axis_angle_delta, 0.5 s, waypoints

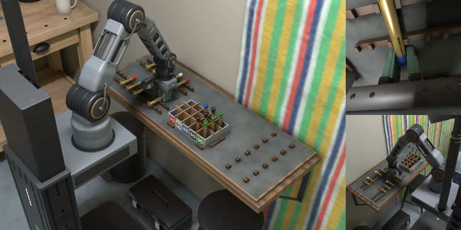R 463 66 32, -1 0 -100, 1 100 0, 15. Base. Camera -535 -1077 1216, 51 56 -65, 74 -67 1

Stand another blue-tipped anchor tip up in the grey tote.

position: -2.1 0.0 4.2; rotation: -0.74 0.36 -0.57 0.1; gripper: 1.4
base: 0.0 0.0 0.0
